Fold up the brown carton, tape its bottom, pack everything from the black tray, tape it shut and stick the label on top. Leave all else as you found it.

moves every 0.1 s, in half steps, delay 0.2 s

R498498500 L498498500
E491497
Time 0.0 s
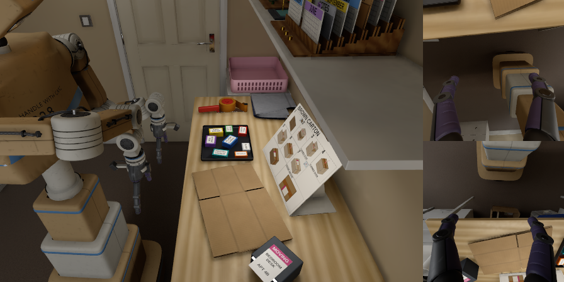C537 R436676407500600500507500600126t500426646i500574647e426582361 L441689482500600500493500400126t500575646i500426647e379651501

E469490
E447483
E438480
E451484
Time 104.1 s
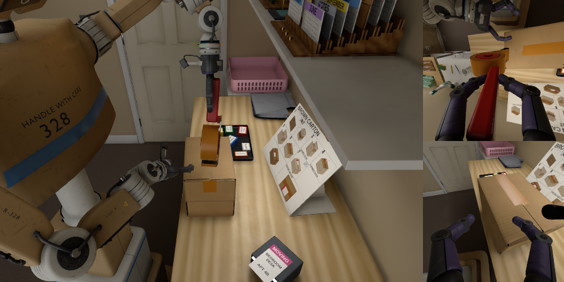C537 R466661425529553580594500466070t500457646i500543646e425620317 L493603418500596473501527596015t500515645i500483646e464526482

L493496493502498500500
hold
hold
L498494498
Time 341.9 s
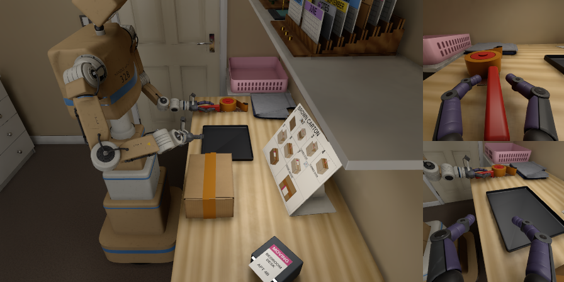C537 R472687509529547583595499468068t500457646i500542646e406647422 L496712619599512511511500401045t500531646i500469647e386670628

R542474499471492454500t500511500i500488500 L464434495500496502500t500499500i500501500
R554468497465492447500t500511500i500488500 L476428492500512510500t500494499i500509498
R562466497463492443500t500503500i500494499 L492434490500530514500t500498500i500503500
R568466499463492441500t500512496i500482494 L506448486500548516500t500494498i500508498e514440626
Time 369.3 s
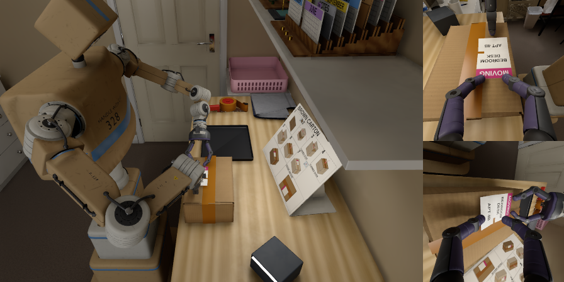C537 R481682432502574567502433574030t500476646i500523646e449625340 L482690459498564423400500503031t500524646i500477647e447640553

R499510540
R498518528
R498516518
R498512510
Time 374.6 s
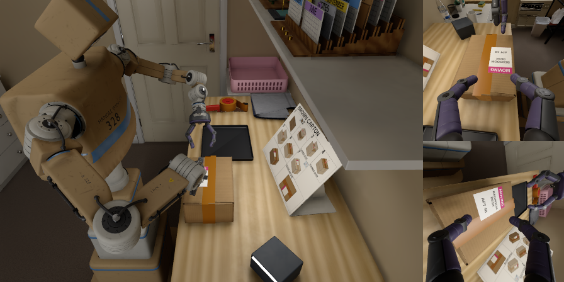C537 R484671420503567574540431561063t500458646i500538646e442622331 L487669479512558419401500485061t500539646i500462646e438632571

R513464446519546542500 L524434602492486498500
R513464446519544542500 L522436598494486498500
R513462444519544542500 L522440592494486496500e463452537
R511464446517544540500 L515454568494488496500
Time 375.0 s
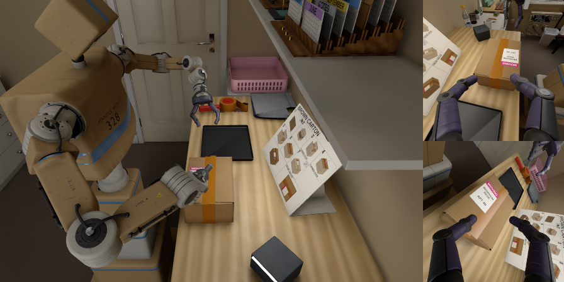C537 R487665410509560579572441536060t500461646i500538646e434621323 L492657498521553418403500475060t500539646i500462646e428623582

R511464444519546542500 L509468548496490498500
R511464446519544542500 L502484522
R513464444519546542500 L500492508
R513464448517544540500e468480481
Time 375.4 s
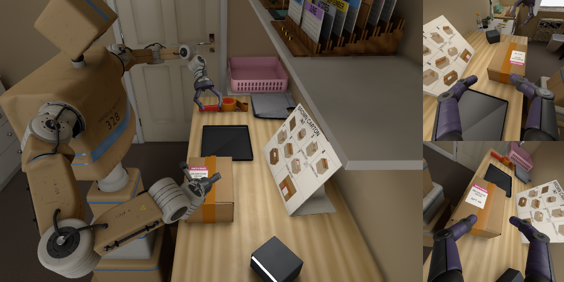C537 R490658399518554582593465503059t500462646i500538646e425618317 L496649511528550418405500468060t500539646i500462646e423617587

R509466452517540538500e472478482
R505472464513532530500
R504482476508522520500
R502490488
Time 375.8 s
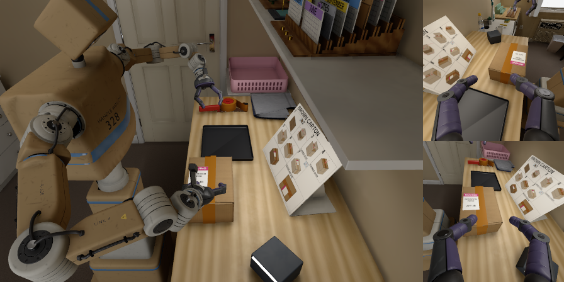C537 R493650388528551581595493471059t500462646i500538646e418614313 L496649511528550418405500468060t500539646i500462646e423617587

R500496496502502502500
hold
R496498500500500500500
hold
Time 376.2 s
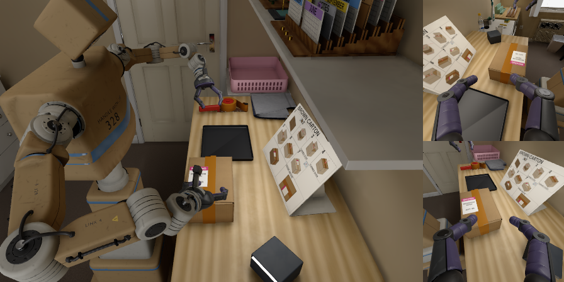C537 R494649386531550581593500464059t500462646i500538646e418613313 L496649511528551418405500468060t500539646i500462646e423617586

hold
hold
hold
hold
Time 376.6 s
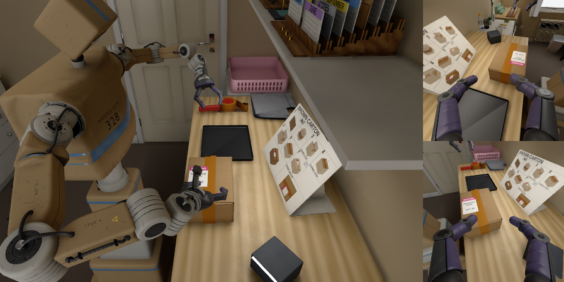C537 R494649386531550581593500464059t500462646i500538646e417613313 L496649511528550418405500468060t500539646i500462646e423617586

hold
hold
hold
hold
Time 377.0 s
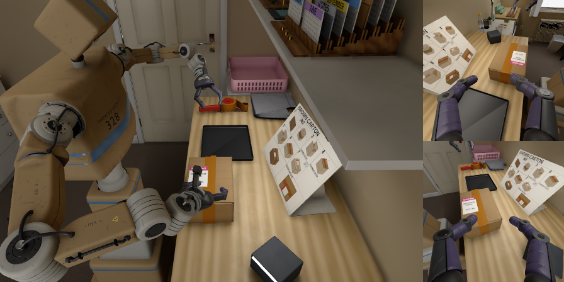C537 R494649386531550581593500464059t500462646i500538646e417613313 L496649511528550418405500468060t500539646i500462646e423617586

hold
hold
hold
hold
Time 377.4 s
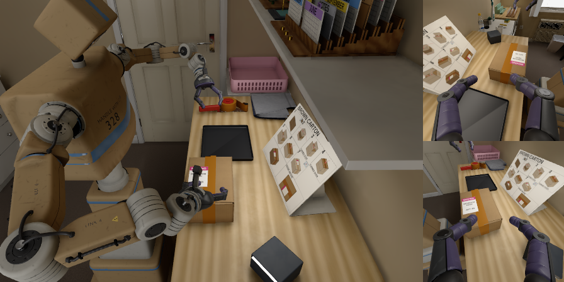C537 R494649386531550581593500464059t500462646i500538646e417613313 L496649511528550418405500468060t500539646i500462646e423617586

done
